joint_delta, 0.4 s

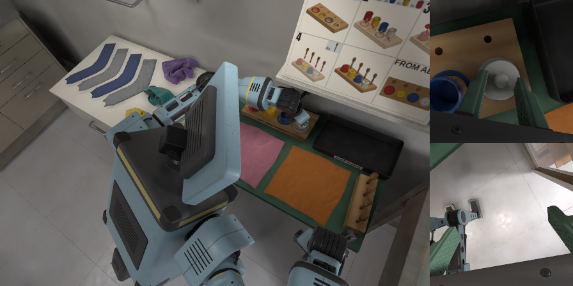R joints 65 125 -22 136 120 -78 27, 299 -418 935, 0 0 -100, 0 -100 0, 110. L joints 129 5 -88 68 72 -80 57, 667 -25 883, 43 -5 -90, -14 -99 -1, 34. Torso joints 286. Base. Camera 108 -400 1813, 19 48 -85, 80 -58 -15

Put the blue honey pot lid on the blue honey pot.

R499499500499500500500500 L510530510583501469547500 B500500500
